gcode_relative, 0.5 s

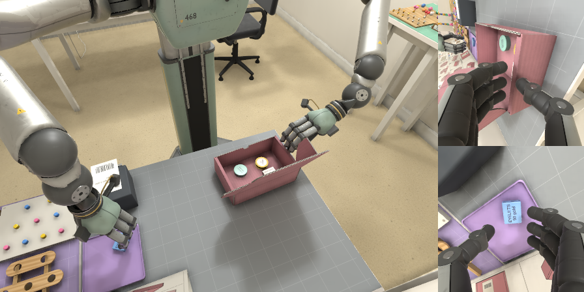R 515 -454 76, 0 -1 -100, 61 80 -1, 44, tips 0 -32 145, 23 30 147, 0 30 147, -23 30 147. L 491 98 85, -4 -85 -53, 1 53 -85, 11, tips 0 16 145, 23 -14 147, 0 -13 147, -23 -13 147. Base. Camera 847 -313 686, -58 27 -77, 45 89 -2

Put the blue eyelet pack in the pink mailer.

T1 G91 G1 X-1.3 Y-0.5 Z-53.9
T2 G91 G1 X0.0 Y0.0 Z0.0 A0.0 B0.0 C0.0 S11.3
